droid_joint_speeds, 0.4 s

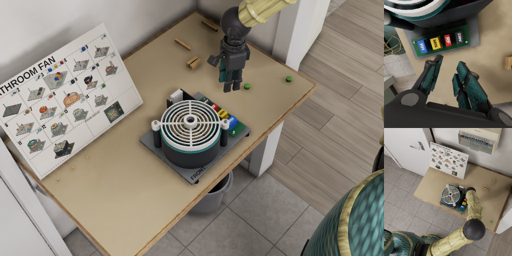R joints 158 35 -7 119 -46 -41 -29, 595 -448 1000, 1 1 -100, 71 -70 0, 33. Torso joints 648. Base. Camera 242 423 2008, 29 -52 -80, -87 -49 0

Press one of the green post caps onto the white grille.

[-0.06, 0.24, -0.25, -0.15, -0.16, 0.06, -0.22, 0.71, 0.000, 0.000, 0.000, 0.000]
